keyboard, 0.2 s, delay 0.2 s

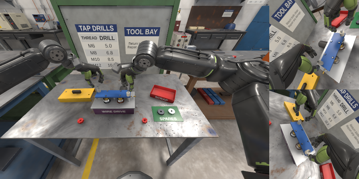R -35 297 375, 0 100 1, -58 -1 82, 35, tips 15 22 124, 24 72 125, 6 72 125, -10 40 66, -21 39 60. L -212 298 410, 1 100 1, -56 1 -83, 35, tips 15 -22 125, 24 -72 125, 6 -72 125, -10 -40 66, -21 -39 60. Base. Head 0 40. Camera 1318, 0 64 76, 100 0 0

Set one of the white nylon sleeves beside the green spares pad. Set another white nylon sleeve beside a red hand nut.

R> f16 x2 thumb 0 3 0 index 0 -2 0 middle 0 -2 0 L> f16 x2 thumb 0 -3 -1 index 0 3 0 middle 0 2 0
